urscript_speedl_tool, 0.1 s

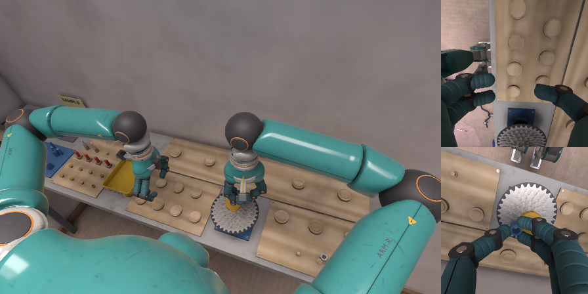R 1 578 343, -3 100 0, -100 -3 5, 7, tips 0 -13 146, 12 11 146, -12 10 147. L -245 610 413, -2 100 0, 37 1 93, 45, tips 0 32 130, 12 -30 131, -12 -31 131. Base. Camera 749, -8 74 66, 99 10 0

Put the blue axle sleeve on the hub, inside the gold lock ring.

speedl(in_tool([-0.035, 0.075, 0.036, 0.00, 0.00, 0.00]), a=5) # right
rq_move(255) # right
set_thumb([0.000, 0.000, 0.000]) # right
set_index([0.000, 0.000, 0.000]) # right
set_middle([0.000, 0.000, 0.000]) # right
speedl(in_tool([0.000, 0.000, 0.000, 0.00, 0.00, 0.00]), a=5) # left
rq_move(163) # left
set_thumb([0.000, 0.000, 0.000]) # left
set_index([0.000, 0.000, 0.000]) # left
set_middle([0.000, 0.000, 0.000]) # left
set_base([0.000, 0.000, 0.00])
